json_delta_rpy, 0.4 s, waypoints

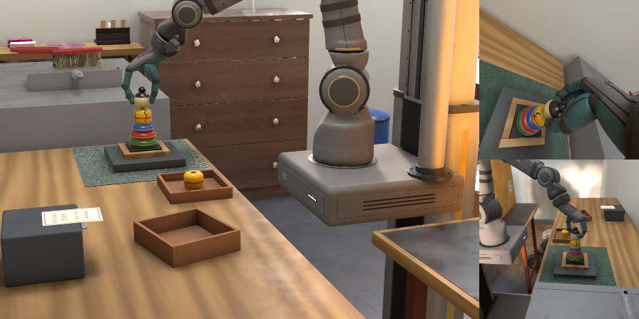R 466 -159 142, -1 0 -100, 86 -52 -1, 28, tips 12 19 104, 21 59 105, 5 58 105. Base. Camera 727 1408 449, -28 -92 -27, -96 29 0

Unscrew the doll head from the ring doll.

{"arm": {"position": {"x": 0.9, "y": -1.7, "z": 0.1}, "rotation": {"roll": -0.2, "pitch": -0.5, "yaw": 45.7}, "grip": 0.16, "thumb": {"thumb_x": 1.5, "thumb_y": 18.5, "thumb_z": -4.9}, "index": {"index_x": -1.5, "index_y": -10.8, "index_z": -2.7}, "middle": {"middle_x": 0.4, "middle_y": -9.5, "middle_z": -2.9}}, "base": {"forward": 0.0, "left": 0.3, "turn_left": 0.0}}
